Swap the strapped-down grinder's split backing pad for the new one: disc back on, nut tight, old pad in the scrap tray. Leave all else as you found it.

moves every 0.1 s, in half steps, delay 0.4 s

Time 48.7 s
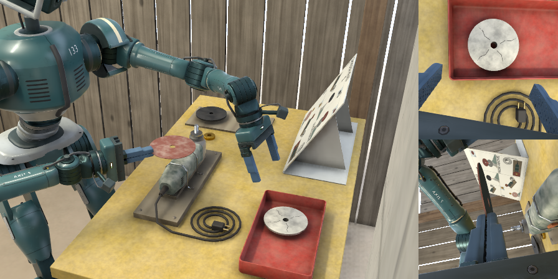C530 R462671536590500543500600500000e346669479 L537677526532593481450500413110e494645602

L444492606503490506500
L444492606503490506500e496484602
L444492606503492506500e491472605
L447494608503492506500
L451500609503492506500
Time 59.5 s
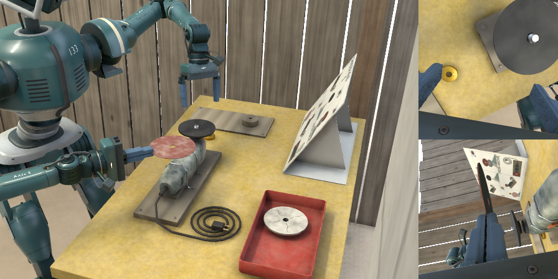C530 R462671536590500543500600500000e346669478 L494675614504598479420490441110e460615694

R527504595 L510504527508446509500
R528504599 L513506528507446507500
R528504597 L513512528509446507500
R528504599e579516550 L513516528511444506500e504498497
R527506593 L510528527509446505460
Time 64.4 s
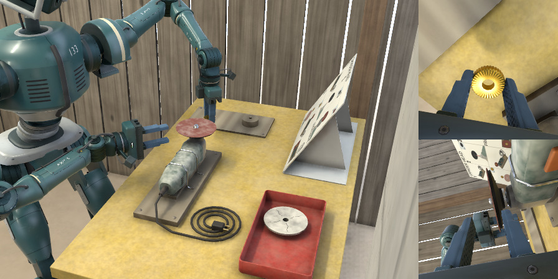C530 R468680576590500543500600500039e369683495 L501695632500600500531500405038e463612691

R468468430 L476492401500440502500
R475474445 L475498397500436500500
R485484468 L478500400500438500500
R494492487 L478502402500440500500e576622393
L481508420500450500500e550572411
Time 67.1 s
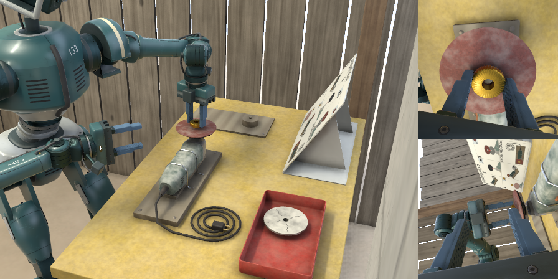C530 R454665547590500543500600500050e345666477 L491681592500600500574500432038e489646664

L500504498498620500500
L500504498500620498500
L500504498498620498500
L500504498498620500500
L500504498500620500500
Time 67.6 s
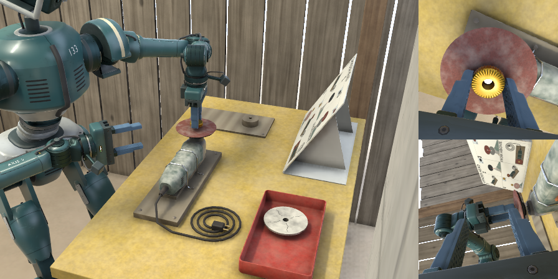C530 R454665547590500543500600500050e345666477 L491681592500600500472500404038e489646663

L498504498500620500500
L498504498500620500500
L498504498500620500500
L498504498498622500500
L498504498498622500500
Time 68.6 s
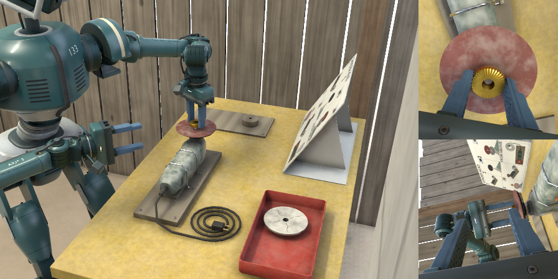C530 R454665547590500543500600500050e345666477 L491682592500600500441500581038e489646664

L498494500498620500500
L498494500498612500500e500488502
L498494500498572500500
hold
hold
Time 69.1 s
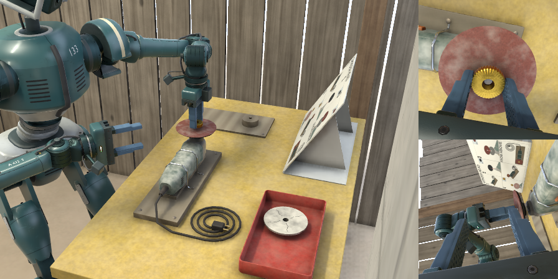C530 R454665547590500543500600500050e345666477 L491682592500600501546500589038e490646664

hold
L498494500500478500511
L498494500500452500500
L498496500498424500500
L500500500498400500500
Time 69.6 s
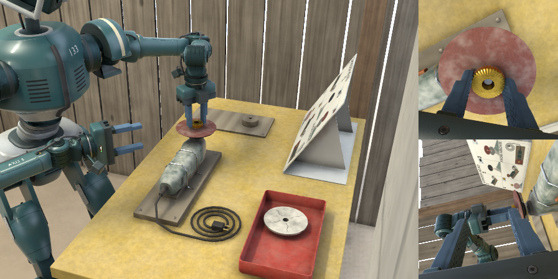C530 R454665547590500543500600500050e346666477 L491682592500600500585500553038e490645664

L500502500500388502500
L500502500500386502500
L500500500500386500500
L500500500500386500500
L500500500500386502500
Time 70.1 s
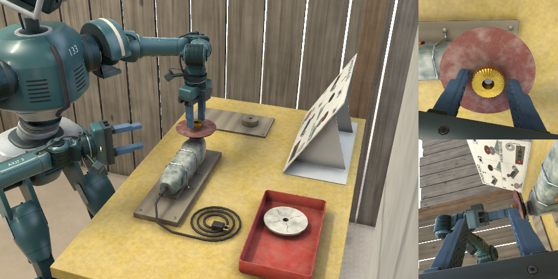C530 R454665547590500543500600500050e345666477 L490681592500600500546500589049e489645664

L502502500500388502500
L500502500500386500500
L500500498500386500500
L500500500500388500500
L500500500500386500500
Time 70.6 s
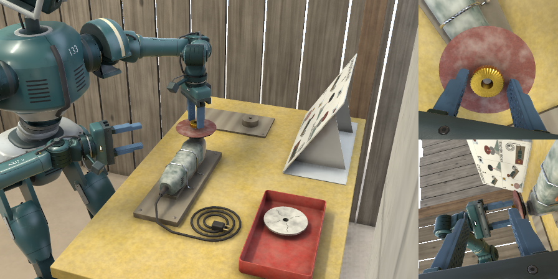C530 R454665547590500543500600500050e346666477 L490681592500600500444500583049e489645664

L500500500500386500500
L500500500500386502500
L500502500500386502500
L500502500500388500500
L500500500502386500500
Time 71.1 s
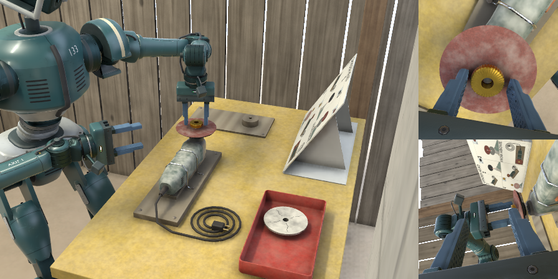C530 R454665547590500543500600500050e346666477 L490681592500600500400500491049e489646664

L500500500500386500500
L502500498500386500500
L500500500500386502500
L500500500500386502500
L500502500500386500500
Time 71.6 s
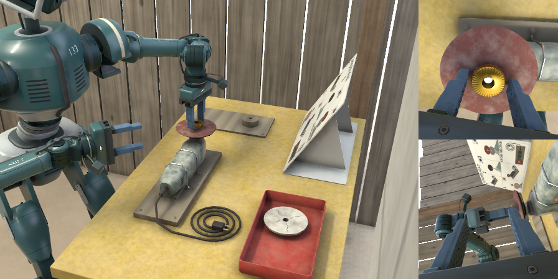C530 R454665547590500543500600500050e346666477 L490681592500600500460500408049e489646664

L500502500500386500500
L500500500500394502460
L500500500500434502460
L500500500500476500460
L498500500502498500490
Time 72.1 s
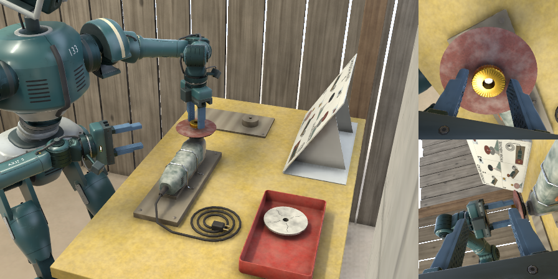C530 R454665547590500543500600500050e346666477 L491682592500600500562500421049e489647664

L500500500502510500490
L500500500500550500490
L500500500500594500500
L500500500500614500500
L500500500500618500500e501490504
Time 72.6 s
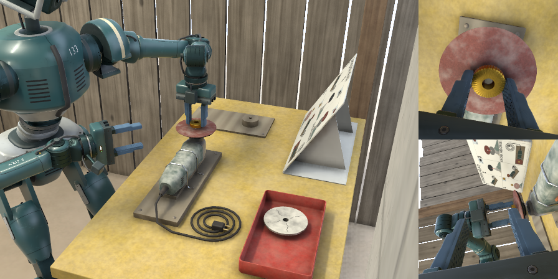C530 R454665547590500543500600500050e346666477 L491682591500600500592500462038e489647663

L500500500500618500500
L500500500498618500500
L500500500498620500500
L500500500500620498500
L500500500498618498500
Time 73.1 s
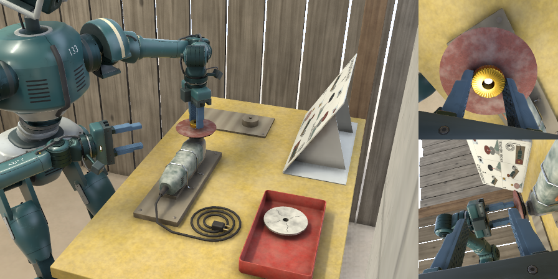C530 R454665547590500543500600500050e345666477 L491682592500600500536500407038e489646663

L500500498498618500500
L500500498500618500500
L500500498498618500500
L500500498498618500500
L500500498500620500500
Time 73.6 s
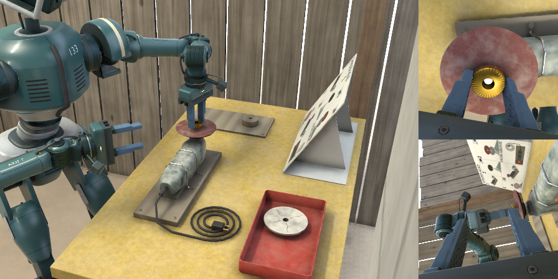C530 R454665547590500543500600500050e345666477 L491682592500600500432500427038e489646664

L498500498500620500500
L498500498498620500500
L498500498498618500500
L498500498498618500500
L498500498498620500500
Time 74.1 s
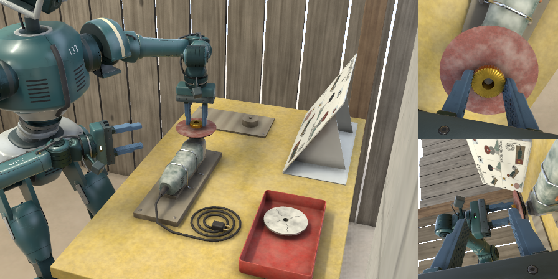C530 R454665547590500543500600500050e345666477 L491682592500600501404500528038e490646664

L498500498498620500500
L498500498498620500500
L498500498498618500500
L498500500498620500500
L498500500498612500500
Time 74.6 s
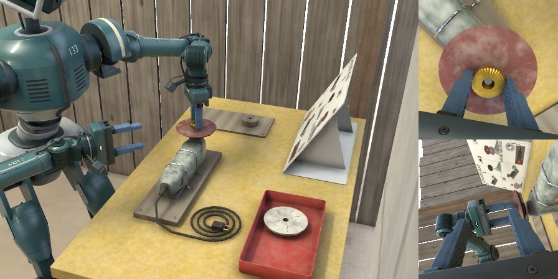C530 R454665547590500543500600500050e345666477 L491682592500600500482500598038e489646664

L498500500498570500500
hold
L498500500500504500500
hold
hold
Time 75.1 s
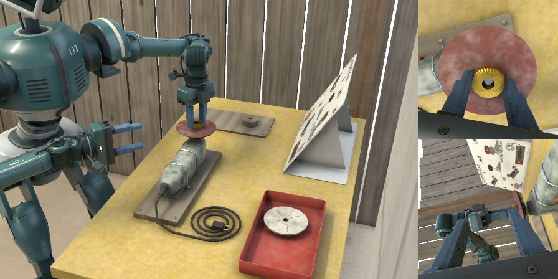C530 R454665547590500543500600500050e345666477 L491682592500600500579500561038e489646664

L498500500500476500511
L498500500500450502500
L500500500500422502500
L502500500500398500500
L500500500500388500500
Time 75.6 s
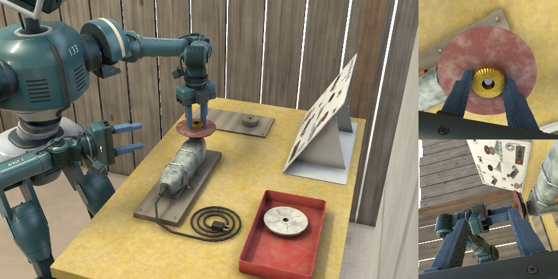C530 R454665547590500543500600500050e345666477 L491682592500600500586500551038e489646664

L500500500500386500500
L500500500500384500500e500494502
L500500500500384500500
L500500500500386502500
L500502500500386502500
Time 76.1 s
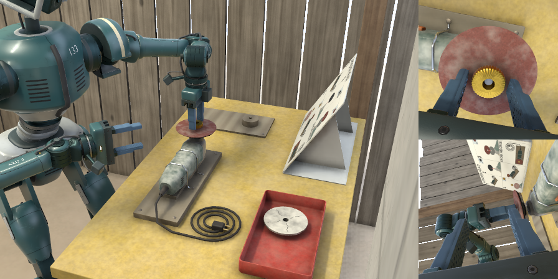C530 R454665547590500543500600500050e345666477 L491682591500600500527500596049e489646664

L500500500500386500500
L500500500500386500500
L500500500500386500500
L500500500500386500500
L500500500500386500500
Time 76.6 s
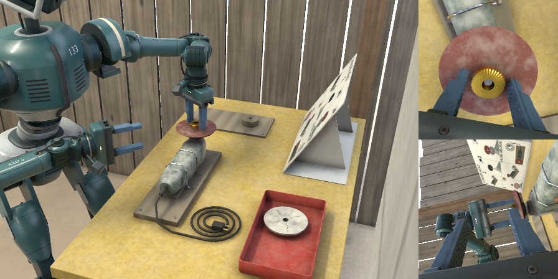C530 R454665547590500543500600500050e345666477 L491682591500600500428500569049e489646664

L500500500500384502500
L500500500500386502500
L500500500500386500500
L500500500500386500500
L500500500500386502500
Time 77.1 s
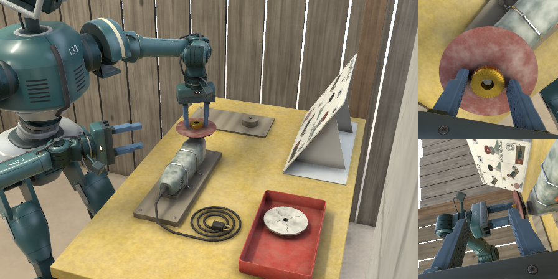C530 R454665547590500543500600500050e345666477 L491682591500600500405500470049e489646664

L500500500500386502500
L500500500502386500500
L500500500502386500500
L500500500500384500500
L500500500500386502500
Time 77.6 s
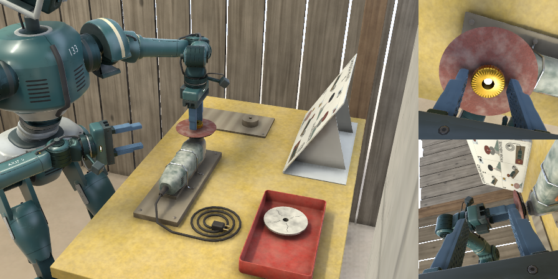C530 R454665547590500543500600500050e345666477 L491682592500600500481500402049e489646664

L500500500500394502460
L500500500500434500460
L500500500500476500460
L498500500500496500490
L498500500500508500490
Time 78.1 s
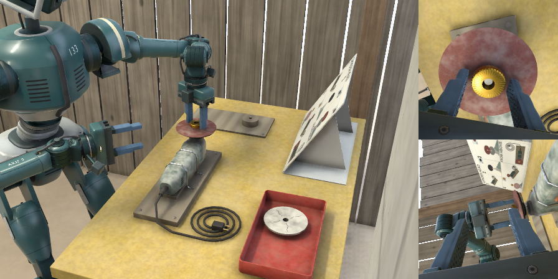C530 R454665547590500543500600500050e345666477 L491682592500600500578500437049e489647664

L498500500500550500490
L498500500500596500500
L500500500500616500500e501494504
L500500500500620500500
L500500500500618498500
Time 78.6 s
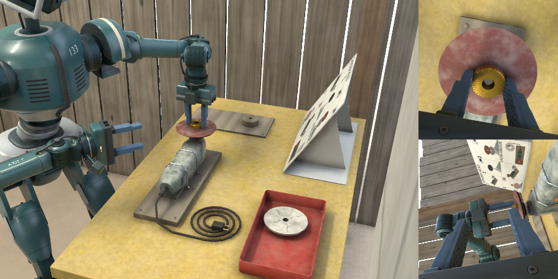C530 R454665547590500543500600500050e345666477 L491682592500600500592500461038e489647664

L500500500500618498500
L500500500500620500500
L500500500498620500500
L500500500498618500500
L500500500498620500500
